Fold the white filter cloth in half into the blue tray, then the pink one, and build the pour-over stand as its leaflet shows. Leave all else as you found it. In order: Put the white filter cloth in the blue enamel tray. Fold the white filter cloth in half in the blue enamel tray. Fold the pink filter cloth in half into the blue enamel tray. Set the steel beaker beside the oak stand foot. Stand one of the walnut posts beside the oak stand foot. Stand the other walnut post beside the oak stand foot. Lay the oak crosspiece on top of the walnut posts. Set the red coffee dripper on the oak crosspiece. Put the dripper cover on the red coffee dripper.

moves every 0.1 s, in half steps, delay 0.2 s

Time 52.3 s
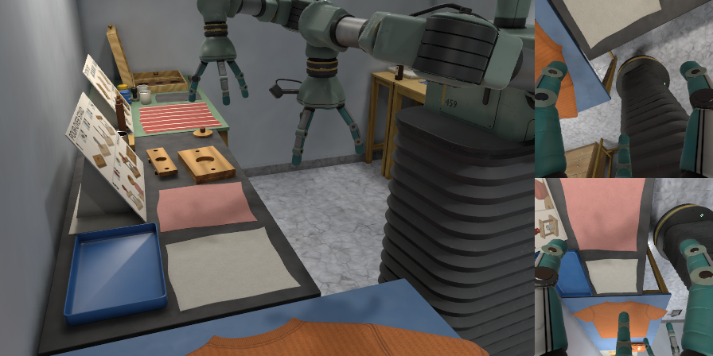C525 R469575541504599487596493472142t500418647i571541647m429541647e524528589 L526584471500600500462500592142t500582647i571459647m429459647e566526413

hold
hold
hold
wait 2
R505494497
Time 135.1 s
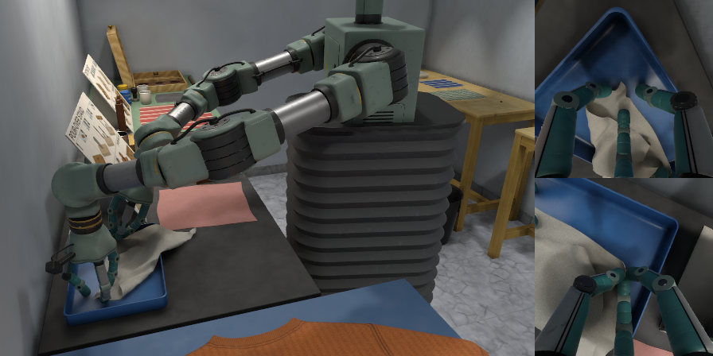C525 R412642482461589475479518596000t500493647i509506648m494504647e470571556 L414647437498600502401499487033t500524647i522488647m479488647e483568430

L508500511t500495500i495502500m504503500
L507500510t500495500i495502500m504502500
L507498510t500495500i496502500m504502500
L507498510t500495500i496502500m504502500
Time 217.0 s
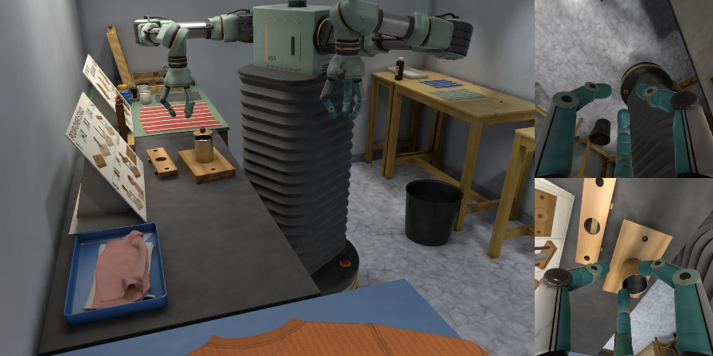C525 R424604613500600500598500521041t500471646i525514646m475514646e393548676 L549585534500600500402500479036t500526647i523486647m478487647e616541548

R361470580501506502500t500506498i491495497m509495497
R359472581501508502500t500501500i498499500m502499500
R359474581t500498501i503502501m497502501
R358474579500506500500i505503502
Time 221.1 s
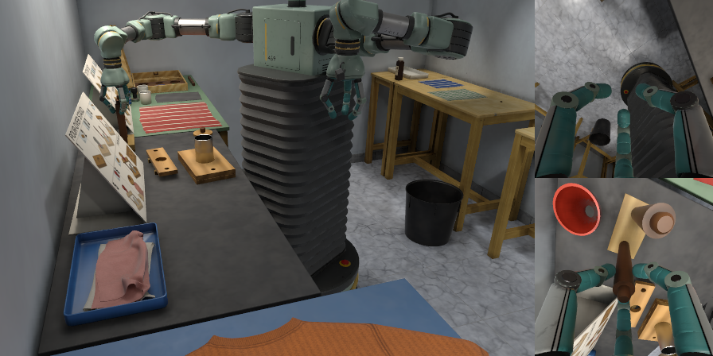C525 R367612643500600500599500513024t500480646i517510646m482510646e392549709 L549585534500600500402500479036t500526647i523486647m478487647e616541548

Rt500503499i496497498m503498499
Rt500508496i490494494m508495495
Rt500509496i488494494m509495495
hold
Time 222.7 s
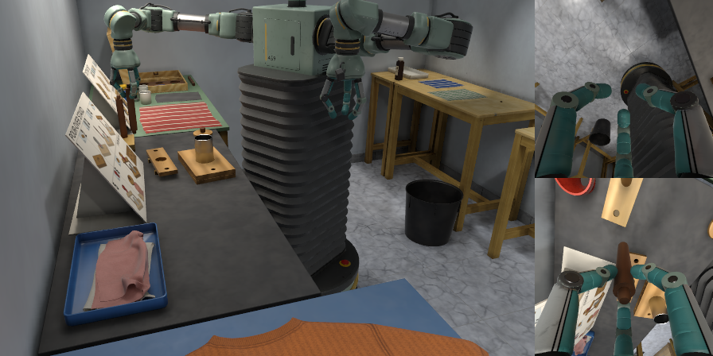C525 R387594629499600500599501511020t500482646i515509646m484509646e391541699 L549585534500600500402500479036t500526647i523486647m478487647e616541548

R635454409i491493495
R635454409
R636456406500502500500
R637456408
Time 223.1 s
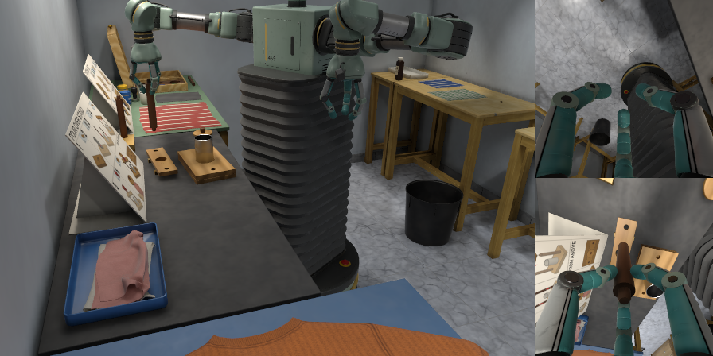C525 R409587613500600500599500510020t500482646i515509646m484509646e393537681 L549585534500600500402500479036t500526647i523486647m478487647e616541548

R637460408
R635470409499502498500
R635486409499502498500
R630518412
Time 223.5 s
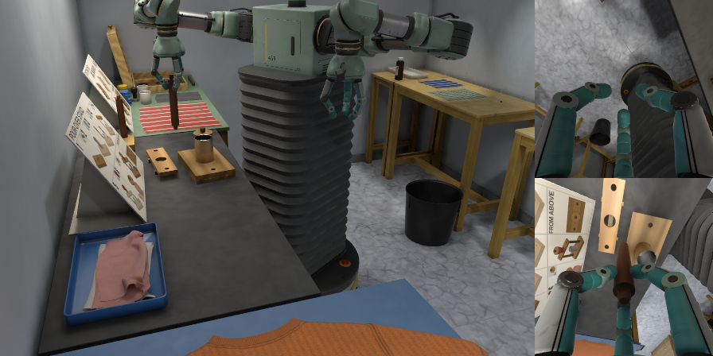C525 R431580598499600500600501509020t500482646i515509646m484509646e400533659 L549585534500600500402500479036t500526647i523486647m478487647e616541548

R620552419499502498500
R595590436
R567616456i489493494m509494495
R538618478t500509496i488492493m510494494
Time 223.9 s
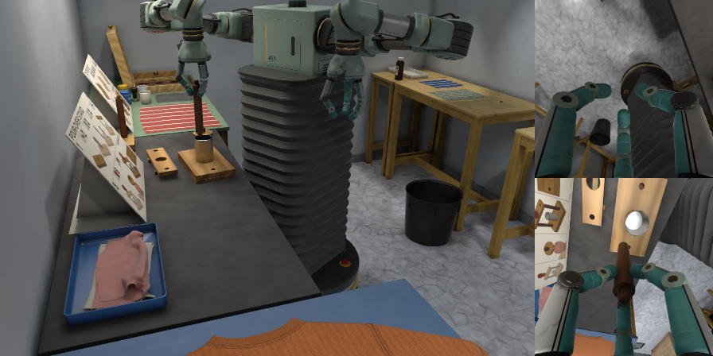C525 R451587583500600501600500508020t500482646i515509646m484509646e410538640 L549585534500600500402500479036t500526647i523486647m478487647e616541548

R517600493t500511495i487491492m512493493
R507562501i486491492
hold
hold
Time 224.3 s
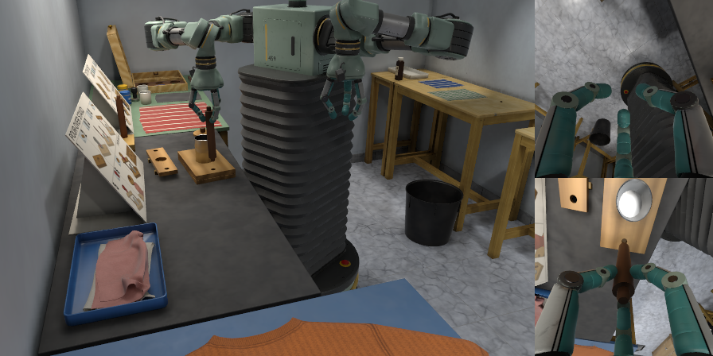C525 R456604580500600500600500508020t500482646i515509646m484509645e413550636 L549585534500600500402500479036t500526647i523486647m478487647e616541548

hold
R499498503
hold
hold
hold
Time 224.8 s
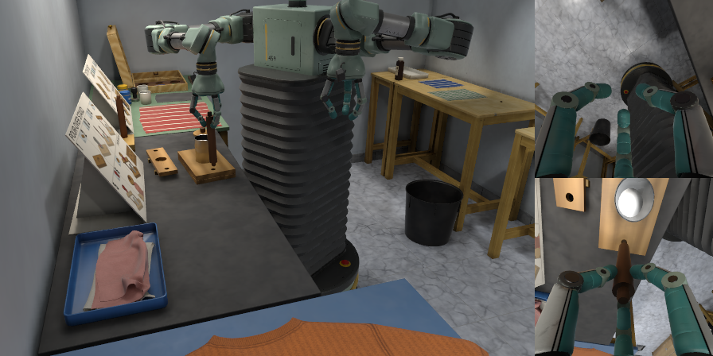C525 R456605580500600500600500508020t500482646i515509646m484509645e413551636 L549585534500600500402500479036t500526647i523486647m478487647e616541548

R498496505
R497496506
hold
hold
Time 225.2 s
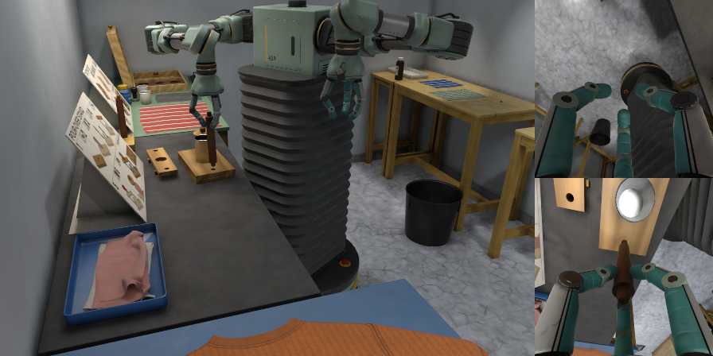C525 R456605580500600500600500508020t500482646i515509646m484509645e412551636 L549585534500600500402500479036t500526647i523486647m478487647e616541548

hold
R501498502
R502502504501500502500
R503506505
R501510506
R501512506501500502500
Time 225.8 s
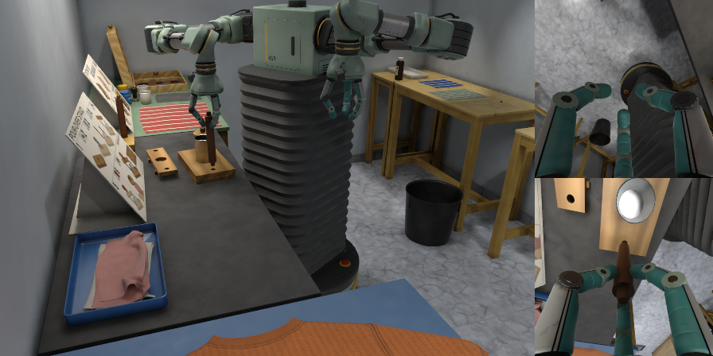C525 R455606580500600500600500508020t500482646i515509646m484509645e413551636 L549585534500600500402500479036t500526647i523486647m478487647e616541548

R501512506
R500512504
R502512504
R499514503
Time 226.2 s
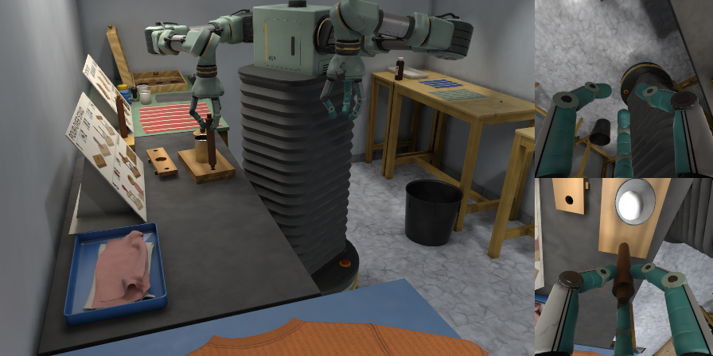C525 R456608581499600501600501508020t500482646i515509646m484509645e413552636 L549585534500600500402500479036t500526647i523486647m478487647e616541548

R500514504
R499512503
R499512503
R499512503
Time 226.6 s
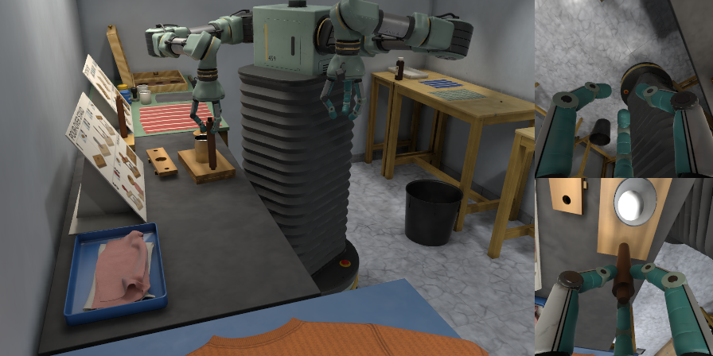C525 R456611581499600501600501508020t500482646i515509646m484509645e413554636 L549585534500600500402500479036t500526647i523486647m478487647e616541548

R502512504
hold
hold
hold
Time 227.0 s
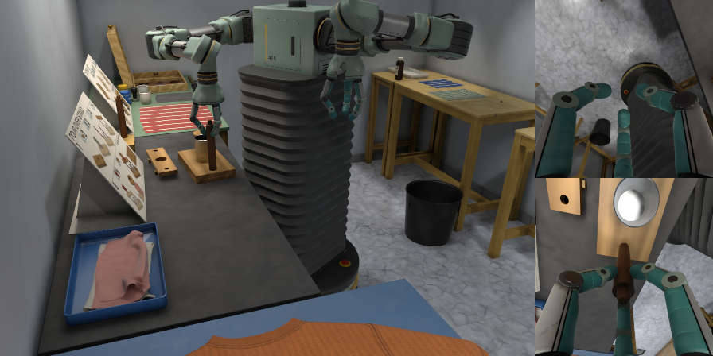C525 R456612581499600501600501508020t500482646i515509646m484509645e413555636 L549585534500600500402500479036t500526647i523486647m478487647e616541548

R499498503
hold
Ri487490492m511493495
hold
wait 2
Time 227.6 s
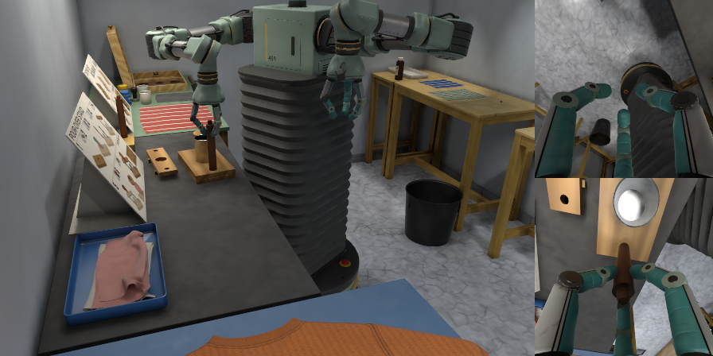C525 R456612581499600501600501508020t500482646i515509646m484508645e413555636 L549585534500600500402500479036t500526647i523486647m478487647e616541548

R499498503
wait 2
Rt500507497i492494496m507496497
Rt500501500i499499500m501499500
Rt500499500i501501500m499501500
Rt500498500i502501500m498501500
Rt500497500i503501500m497502500
Rt500494500i506503500m494503500
Rt500493500i506504500m494503500
Ri505503500m496503500
